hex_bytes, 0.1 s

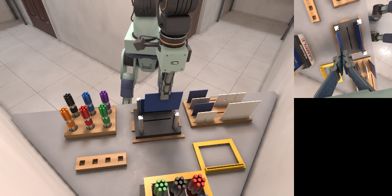R 56 395 391, -3 100 0, -12 -1 99, 2. Base. Camera 625, 0 73 68, 100 0 0

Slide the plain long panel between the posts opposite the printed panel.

80F80183B8058067FFFFF800800800
